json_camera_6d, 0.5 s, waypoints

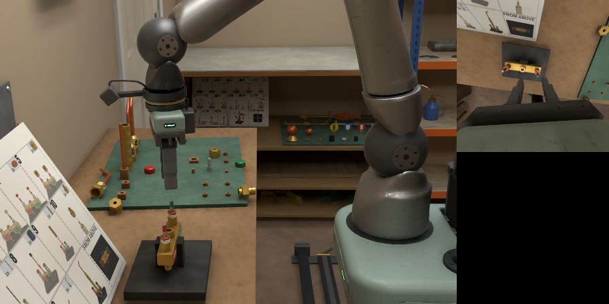R -99 41 997, 1 94 34, -20 -33 92, 38. Base. Camera 549, -2 -94 -35
{"arm": {"position": [-0.099, 0.041, 0.997], "rotation": [-0.979, 0.083, -0.186, -0.203, -0.330, 0.922], "gripper": 0.038}, "base": [0.000, 0.000, 0.000]}

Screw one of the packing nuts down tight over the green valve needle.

{"arm": {"position": [-0.116, -0.008, 1.185], "rotation": [-0.991, 0.063, -0.119, -0.134, -0.343, 0.930], "gripper": 0.040}, "base": [0.000, 0.000, 0.000]}
